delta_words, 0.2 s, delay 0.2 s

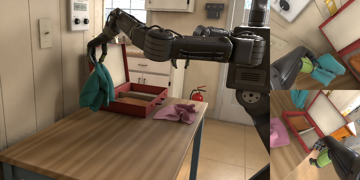R 275 261 1456, 0 100 0, -100 0 -4, 40, tips 15 20 124, 21 74 125, 4 74 125, -13 75 122, -27 77 109. L -152 203 1123, 0 100 -1, 93 -1 -37, 0, tips 15 -43 122, 21 -58 125, 4 -56 125, -13 -52 122, -27 -54 109. Base. Camera 461, 1 27 96, 100 -4 0

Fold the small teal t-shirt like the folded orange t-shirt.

Rt500500500i500499500m500499500r500500500l500500500 L left 25 down 21 near 10 tipaway 0t502489495i499510496m500504498r500500500
